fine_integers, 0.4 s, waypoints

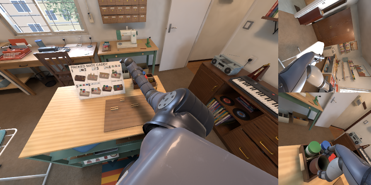R 500 -646 129, -1 0 -100, -4 -100 0, 47, tips 15 14 124, 24 77 125, 6 76 125, -10 43 56, -22 42 51. L 555 336 573, 96 -23 17, -28 -86 42, 96, tips 15 12 123, 21 -106 124, 4 -106 125, -13 -107 122, -28 -104 102. Base. Head -57 47. Camera 94 -66 674, 37 -56 -74, -83 -55 0
49951,-64591,12887,31363,-627,-219,4724,1525,1408,12434,2414,7652,12538,617,7611,12520,-1003,4320,5586,-2167,4170,5122,55502,33649,57340,17391,1776,19655,9600,1503,1196,12309,2111,-10565,12424,398,-10619,12530,-1256,-10691,12154,-2816,-10436,10223,0,0,0,-9874,8278

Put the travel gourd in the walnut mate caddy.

50079,-64569,9353,31337,-642,-215,3268,1690,3370,12136,2296,6565,12356,605,6820,12324,-1016,4350,5561,-2126,4168,5124,55525,33665,57329,17385,1780,19655,9600,1501,1196,12309,2112,-10563,12425,398,-10616,12531,-1257,-10692,12153,-2816,-10435,10223,-9,-9,-4,-9866,8278
